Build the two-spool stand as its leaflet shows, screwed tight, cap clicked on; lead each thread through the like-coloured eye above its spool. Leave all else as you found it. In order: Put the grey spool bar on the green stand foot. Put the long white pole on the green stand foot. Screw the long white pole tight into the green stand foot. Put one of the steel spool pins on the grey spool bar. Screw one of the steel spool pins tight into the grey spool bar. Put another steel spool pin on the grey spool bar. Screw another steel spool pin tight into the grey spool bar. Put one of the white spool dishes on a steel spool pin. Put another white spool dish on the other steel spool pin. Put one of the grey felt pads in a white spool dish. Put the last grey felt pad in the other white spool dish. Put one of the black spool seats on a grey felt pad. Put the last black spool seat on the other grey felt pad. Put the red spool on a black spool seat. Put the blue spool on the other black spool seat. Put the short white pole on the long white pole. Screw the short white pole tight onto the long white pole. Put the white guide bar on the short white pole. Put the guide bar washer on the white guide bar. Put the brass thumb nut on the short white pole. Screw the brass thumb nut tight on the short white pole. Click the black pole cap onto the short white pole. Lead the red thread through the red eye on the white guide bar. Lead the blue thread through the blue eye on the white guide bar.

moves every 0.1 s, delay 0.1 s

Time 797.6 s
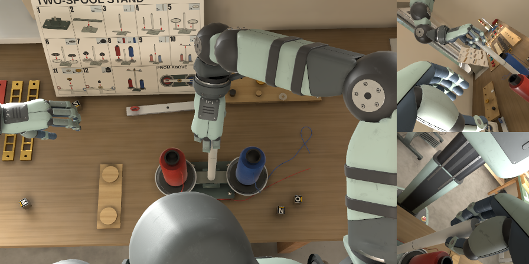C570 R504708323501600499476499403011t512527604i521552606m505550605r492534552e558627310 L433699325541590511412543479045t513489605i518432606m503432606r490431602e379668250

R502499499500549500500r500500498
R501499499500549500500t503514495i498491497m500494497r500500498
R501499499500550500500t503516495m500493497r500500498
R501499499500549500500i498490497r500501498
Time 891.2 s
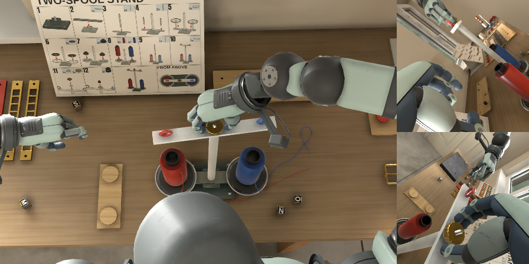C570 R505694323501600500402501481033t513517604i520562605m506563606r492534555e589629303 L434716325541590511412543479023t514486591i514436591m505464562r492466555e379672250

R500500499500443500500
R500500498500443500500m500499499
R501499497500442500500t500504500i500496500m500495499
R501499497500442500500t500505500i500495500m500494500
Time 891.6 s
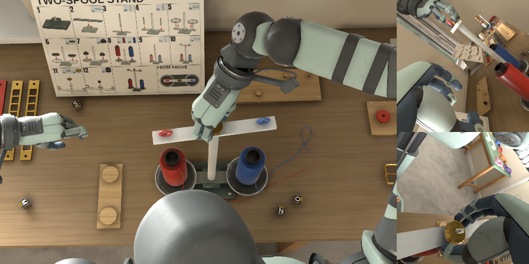C570 R505694323501600499439500420033t513517604i520562605m506562606r492534555e574625306 L434716325541590511412543479023t514486591i514436591m505464562r492466555e379672250

R502499498500458500500i500495500
R502500498500481500500t500504500i500495500m500495500
Rt500501500i500499500m499499500
R504500499500499500500t500509498i499496499m499497498r500500499
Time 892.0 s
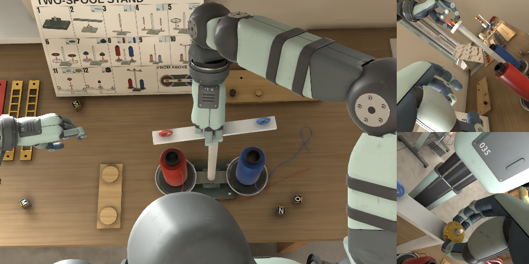C570 R504694323501600499494499400025t513520605i520558605m506557606r492534555e553619302 L433716325542590511412543479023t514486591i514436591m505464562r492466555e379672250

Rt501517495i499493498m499494497r500500497
Rt503520493i499491497m500491496
Rt503519494
Rt503519494i498490497m500490496r500500498
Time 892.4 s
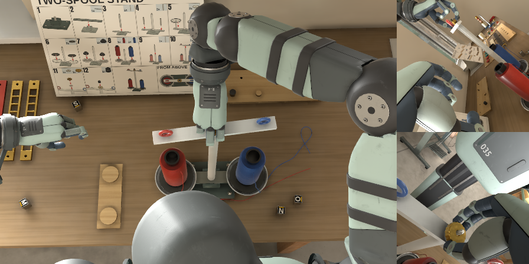C570 R505694323501600499495499400022t512522604i520557605m505557605r492534553e552619302 L434716325541590511412543479023t514486591i514436591m505464562r492466555e379672251

Rm500490497r500500498
Rr500500498
R501499499501505500500
R501499499501523500500r500500498
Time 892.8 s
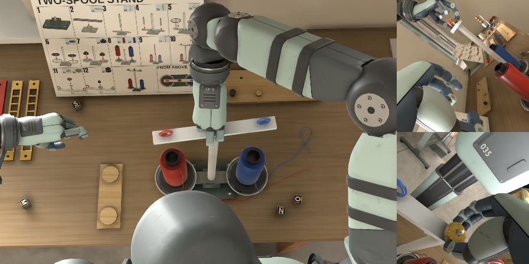C570 R505694323501600499494499400022t512522604i519557605m505556605r492534550e552619302 L434716325541590511412543479023t514486591i514436591m505464562r492466555e379672250

R502499499500541501500
R503499499500549501500
R503499499500551500500r500501498e558522506
R501499499500551500500
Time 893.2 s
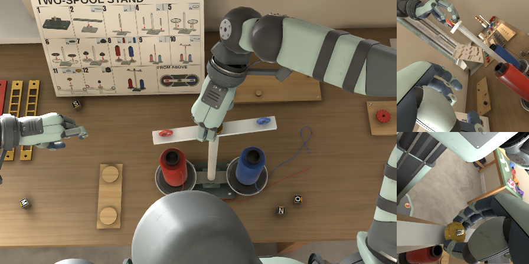C570 R505694323501600500441500419022t512522604i519557605m505556605r492534549e570623305 L434715325541590511412543479023t514486591i514436591m505464562r492466555e379672251

R501499499500551500500
R501498499500551501500
R501498499500551501500t503519494r500501500
R501498499500551500500
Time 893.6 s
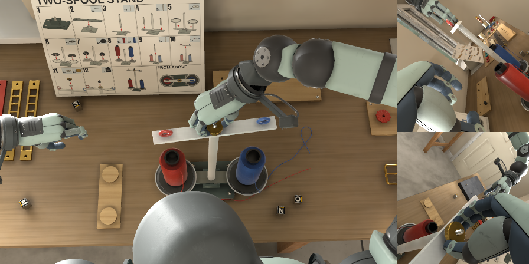C570 R505694323501600499402501481022t512522604i520557605m505556605r492535547e590630303 L434716325542590511412543479023t514486591i514436591m505464562r492466555e379672250

R501499499500551500500e503489489
R501499498500551500500
R501499498500551500500
R500499498500551500500
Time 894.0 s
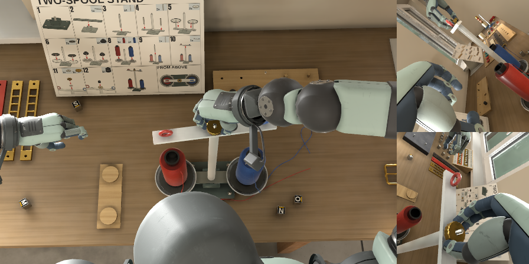C570 R505694323501600499420502560022t513522604i520557605m505556605r492536547e589622297 L434716325541590511412543479023t514486591i514436591m505464562r492466555e379672251

R500499498500551500500e446467488
R500499498500551500500
R500499499500551500500
R501499499500552500500
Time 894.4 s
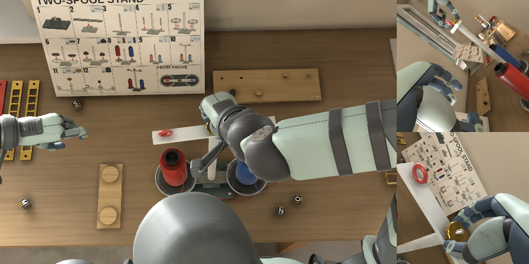C570 R505694323501600499473501596022t513522604i519557605m505556605r492536547e571611293 L434716325541590511412543479023t514486591i514436591m505464562r492466555e379672251

R501499499500547500500t502514496i499493498m500493497
R500499499500530500500t500504499i500498499m500498499e465500496
Rt500499500i500501500m500501500
R502500499
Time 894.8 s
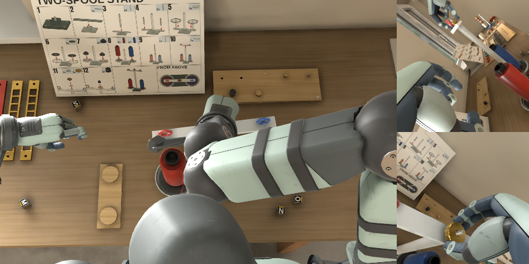C570 R505694323501600500526500597024t511521604i520557605m505557605r492536547e549607287 L433716325542590511412543479023t514486591i514436591m505464562r492466555e379672251

R502500498500495501500t502500500i500502500m500501500
R501500498500478500500t501500500m500501500
R500500498499461500500t501498500i500504500m500503500
R502500499499452500500t500497500m500504500
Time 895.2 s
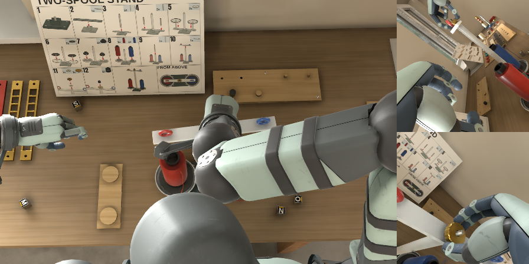C570 R505694323501600500506500600027t512519604i520559605m505559606r492536547e553607288 L433716325542590511412543479023t514486591i514436591m505464562r492466555e379671251

R503500499500451501500i500502500e564521519
R503499499500451501500r500499502
R501499499500451500500r500499504
R501499500501451500500r500498505
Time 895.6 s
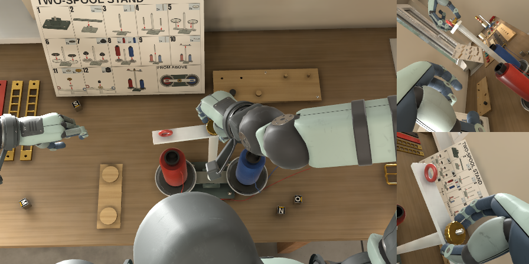C570 R505694323500600499439501579033t512516604i520562605m505562606r492535548e579615295 L434715325541590511412543479023t514486591i514436591m505464562r492466555e379671251

R501499499501451500500r500499505
R501499499501451500500r500499504e520528512
R501500499500451500500t500502500i500499500m500497499r500500503
R501500500500451500500t500505500i500496500m500494499
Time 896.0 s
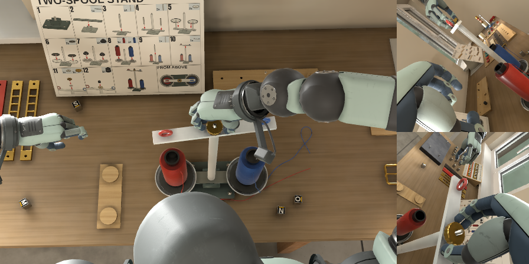C570 R505694323501600499401501511033t512517604i520562605m505562605r492534554e594629300 L434716325541590511412543479023t514486591i514436591m505464562r492466555e379672250

R501500499500455500500m500495500
R501499498500473501500t500504500i500496500m500496500
Rt500504500i500501500m500501500
R502500498501499500500t500504499i500499500m500499499
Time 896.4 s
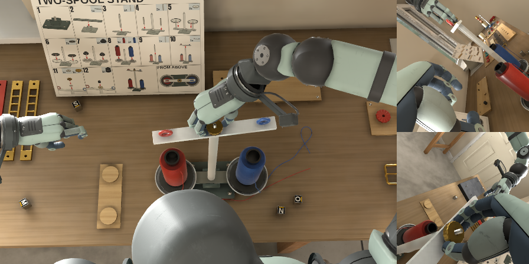C570 R504694323500600499405500470025t513520605i520559605m505557605r492534555e590630303 L433716325542590511412543479023t514486591i514436591m505464562r492466555e379672250

Rt501512497i500495499m500495498r500500498
Rt502518495i499490498m500491497
Rt502518495m500490497r500500497
Ri499490498m500490497
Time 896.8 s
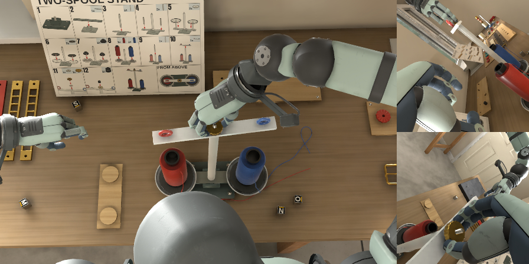C570 R505694323500600500405500470023t513522604i520558605m505557605r492534553e590630303 L434715325541590511412543479023t514486591i514436591m505464562r492466555e379672250

R502499498t502518494r500500498
Rr500500498
R502499498500502500500r500500498
R501499498500507500500
R501499498500516500500i498490497r500500498
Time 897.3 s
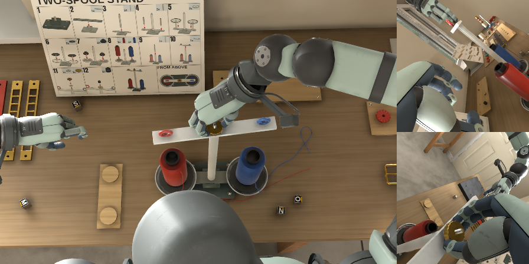C570 R505694323501600499404500472022t513523604i521558605m505556605r492534550e590630303 L434716325541590511412543479023t514486591i514436591m505464562r492466555e379672250

R502499498500524500500
R502499498500528500500
R501499499500529500500r500501498e506498495
R501499499500529501500
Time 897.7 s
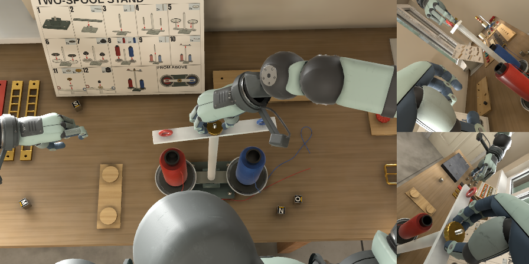C570 R505694323501600499400501506022t511522604i520557605m506556605r492534549e593629301 L434716325541590511412543479023t514486591i514436591m505464562r492466555e379672250

R501499499500529501500
R501499499500528500500
R501499498500528499500t505519495r499501500
R501499498500529500500
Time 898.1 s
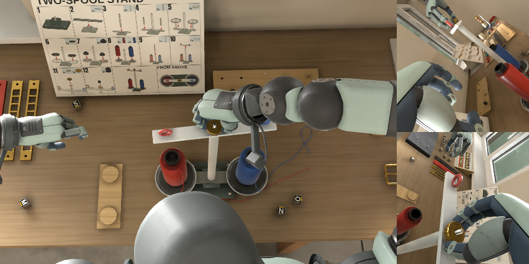C570 R505694323501600499414501551022t511522604i520557605m506556605r492535547e591624298 L434716325541590511412543479023t514486591i514436591m505464562r492466555e379672251

R501499499500529500500
R501499499500528500500
R500500498500527500500t507519494e471483496
R500500498500521500500
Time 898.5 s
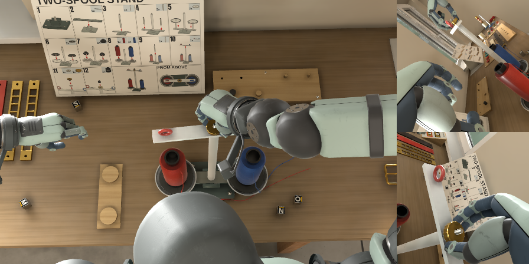C570 R505694323501600499437501578022t510522604i520557605m506556605r491536547e584618295 L434716325541590511412543479023t514486591i514436591m505464562r492466555e379672251

R500499499500514500500
R500500499500510500500
R500500498500509500500
R500499498500509500500t509519494
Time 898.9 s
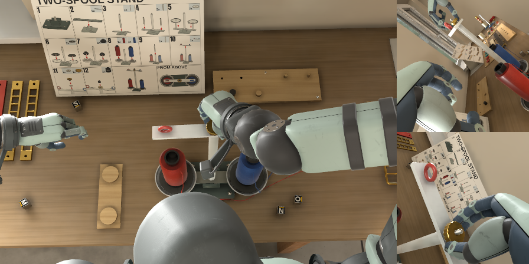C570 R505694323501600499454501589021t510522604i520557605m506556605r491536547e576613294 L434715325541590511412543479023t514486591i514436591m505464562r492466555e379672251

R500500499500510500500
R500500499500510501500
R500500498500510501500
R500500498500510500500
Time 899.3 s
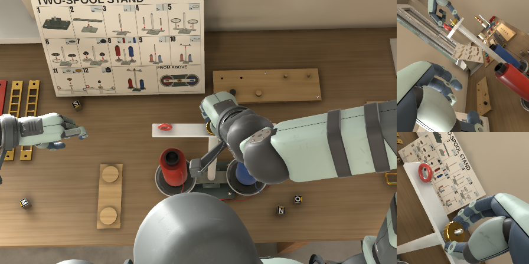C570 R505694323500600500467500594021t510522604i520557605m506556605r491536547e571611292 L434715325541590511412543479023t514486591i514436591m505464562r492466555e379672251

R501500499500498500500t510520493i498492498
hold
hold
hold
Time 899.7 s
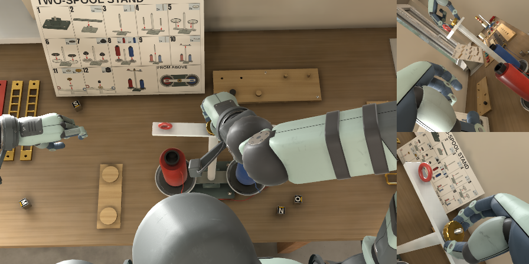C570 R505694323500600500467500594022t512522604i520557605m506556605r491536547e570611292 L434715325541590511412543479023t514486591i514436591m505464562r492466555e379672251

hold
Rt506514496i499493498m499494497
Rt502504499i500498499m500498499
Rt501500500i500501500m500501500
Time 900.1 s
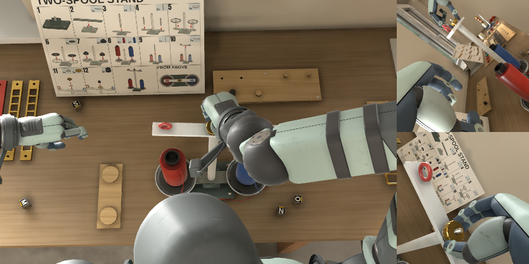C570 R505694323500600500467500594022t512522604i520557605m505556605r491536547e570611292 L434716325541590511412543479023t514486591i514436591m505464562r492466555e379672251

Rt501500500
Rt501500500i500501500m500501500
Rt501500500i500502500m500501500
R501499499t501498500i500504500m500504500
Rt501493500i500507500m500508500r500499503
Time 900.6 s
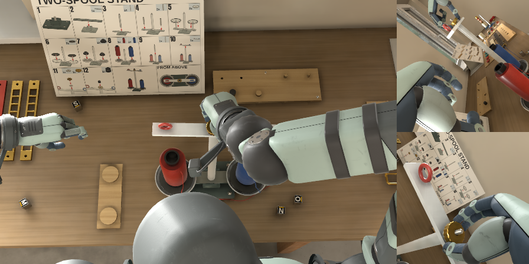C570 R505694323500600500467500594026t511520604i520559605m506557605r491536547e570611292 L434716325541590511412543479023t514486591i514436591m505464562r492466555e379672251

Rt502491499m500508500r501498505
Rt501494500m500505500r501498506
Rt500498500i500501500r500499505
hold
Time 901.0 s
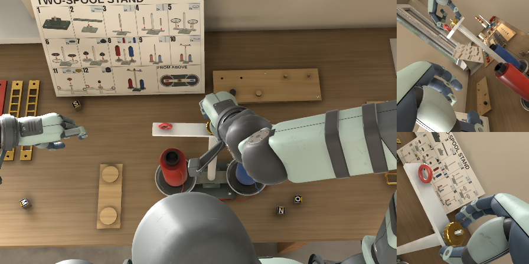C570 R505694323500600500467500594041t513512604i520566605m506565605r492534552e570611292 L434716325542590511412543479023t514486591i514436591m505464562r492466555e379672251

Rt500501500r500500502
hold
hold
R501490499
R502481500t500502500i500499500m500499500
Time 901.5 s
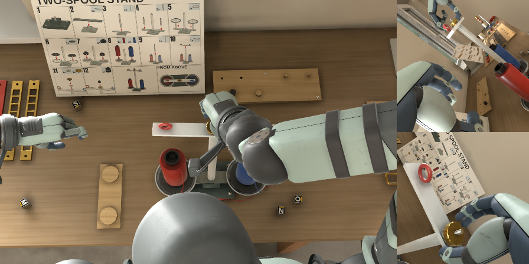C570 R505694323500600500467500594041t513513604i520566605m506566605r492534555e571610291 L434716325541590511412543479023t514486591i514436591m505464562r492466555e379672251

R509480509500499500500t500505500i500495500m500495500
R518486519500498500500
R526499529500497500500t500504500
R530511536500496500500t500504500i500499500
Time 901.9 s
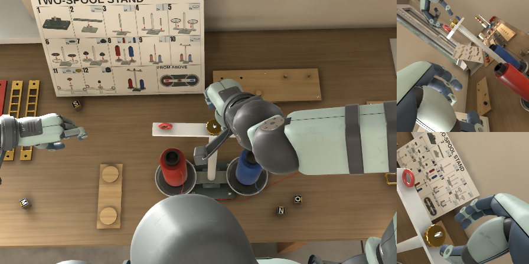C570 R508687327500600500466500594033t513516604i520562605m506562605r492534555e577611290 L433715324542590511412543479023t514486591i514436591m505464562r492466555e379672251

R530520539500495500500t500499500e528528519
R527525539500495500500t500501500m500499500
R521530537500494500500t500508499i500496500m499496499r500500499
R515533535501494500500t500501500i500501500m499500500r500500501
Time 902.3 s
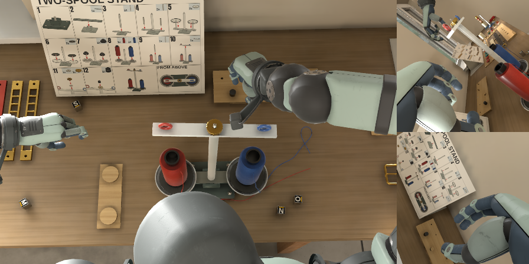C570 R521696346500600499459501591030t513518604i520561605m506560605r492534555e590624298 L434716325541590511412543479023t514486591i514436591m505464562r492466555e379672251

R509538533501493500500t500506499i500497500m500497500r500500499
R504541531501493500500t500496501i500501501m500502501r500500501
R502543530500493500500
R501543529500492501500i500501500
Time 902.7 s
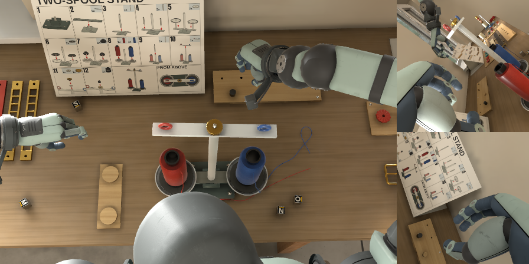C570 R524713360501600499450501586025t513521604i520560606m505559605r492534555e590636307 L434716325541590511412543479023t514486591i514436591m505464562r492466555e379672250

R500543527501492501500t500498500e493535521
R500544526501492500500e492536519
R500546523501492500500
R499547521500492500500
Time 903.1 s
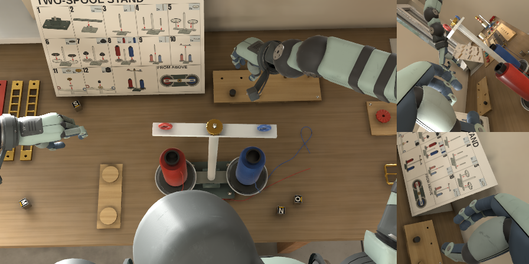C570 R523730370501600499441502581029t513518605i520560605m505560605r492534556e587647314 L434715325541590511412543479023t514486591i514436591m505464562r492466555e379672250

R498548518500493500500
R497549515501493501500
R498551511501492501500
R498550509500492500500
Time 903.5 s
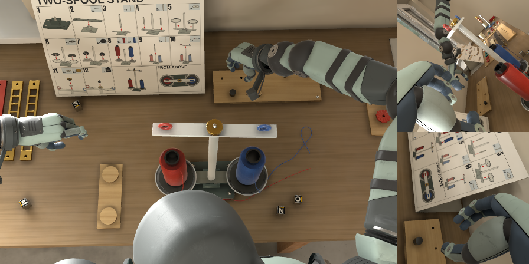C570 R522751378501600499432502573029t513518604i520560605m505560605r492534556e580661320 L434716325541590511412543479023t514486591i514436591m505464562r492466555e379672250

R497548508500492500500
R497544507501493500500
R498534505501495501500
R499522503501497501500
